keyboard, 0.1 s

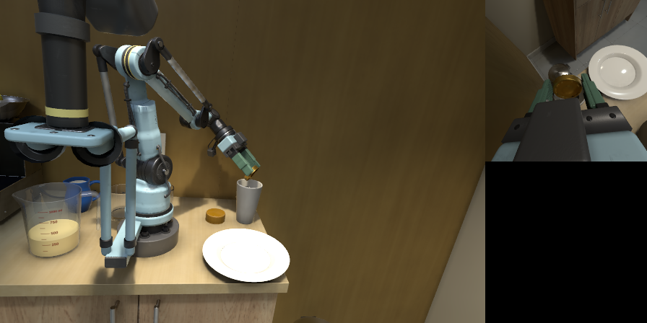R 61 247 827, 71 64 -28, -36 0 -93, 58. Camera 434, 3 27 96, 99 -13 0

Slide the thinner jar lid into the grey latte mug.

> f8 x6
